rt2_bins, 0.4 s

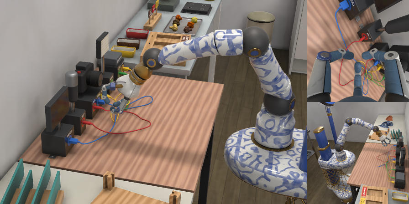R 634 186 126, 60 0 -80, 40 -87 30, 22, tips 0 -19 132, 16 9 133, -16 9 132. Base. Camera 135 1695 989, 20 -86 -47, -97 -24 3

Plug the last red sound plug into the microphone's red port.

0 153 128 104 129 81 129 216 128 128 128 128 128 128 128 128 128 128 128 128
